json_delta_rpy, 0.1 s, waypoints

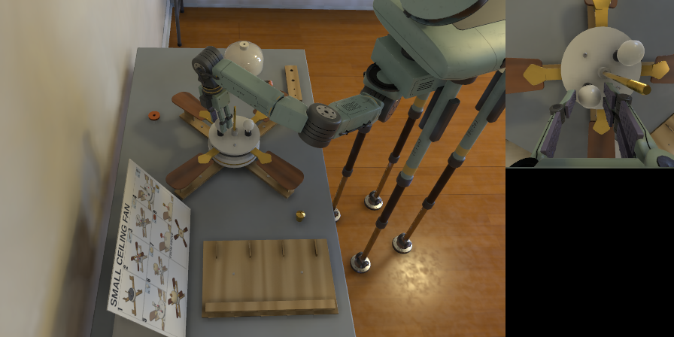R 720 -147 941, -13 4 -99, -39 92 9, 45. Base. Camera 1072 823 2042, -27 -54 -79, -92 39 5

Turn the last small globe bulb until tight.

{"arm": {"position": {"x": 0.1, "y": 0.8, "z": -0.7}, "rotation": {"roll": 2.1, "pitch": -1.0, "yaw": 16.8}}, "base": {"forward": -0.3, "left": 0.4, "turn_left": 0.0}}
